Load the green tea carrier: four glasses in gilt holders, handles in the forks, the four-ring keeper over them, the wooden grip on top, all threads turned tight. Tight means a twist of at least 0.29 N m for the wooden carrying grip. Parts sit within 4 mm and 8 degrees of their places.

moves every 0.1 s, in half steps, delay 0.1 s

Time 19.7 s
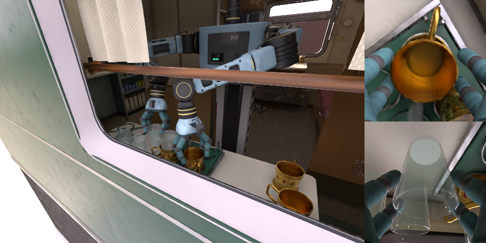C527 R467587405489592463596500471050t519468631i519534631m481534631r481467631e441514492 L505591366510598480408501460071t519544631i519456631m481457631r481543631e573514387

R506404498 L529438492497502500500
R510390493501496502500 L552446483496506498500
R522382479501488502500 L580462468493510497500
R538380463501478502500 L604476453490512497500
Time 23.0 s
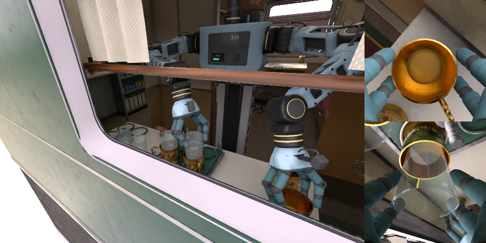C527 R505578366521591465588498547049t519468630i519533631m481534631r481468631e465518456 L564594320507590457401500486064t519540631i519460631m481460631r481540631e621511379

R502516503 Lt500495500i500501500m500505500r500495500
R501506502 Lt499500500i500501500m500501500r500499500
R501502502t500512498i500481496m500481496r500519496 Lt500494499i500511499m500511499r500489499
Rt500504499i500494499m500493499r500506499 L499496506t500487498i500521497m500520497r500480497
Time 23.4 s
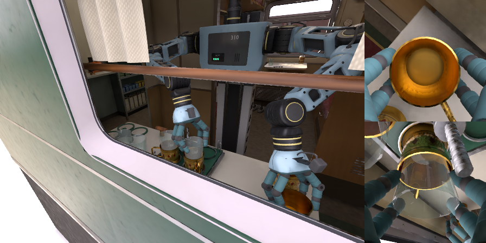C527 R505582366520591465588499547049t519468630i519533631m481534631r481468631e466520456 L564596320507590457401500486059t519537631i519462631m481463631r481537631e620512379

R501498502499498498500t500499500i500501500m500501500r500499500 L495492511500502500500t500483496i500528494m500527494r500473494
R501496502t500497500i500503500m500503500r500497500 L485480528500504500500i500526494
R500492503t500495500i500505500m500505500r500495500 L475464547500506500500
R500478503t500489500i500511500m500510500r500490500 L459444573500510500500
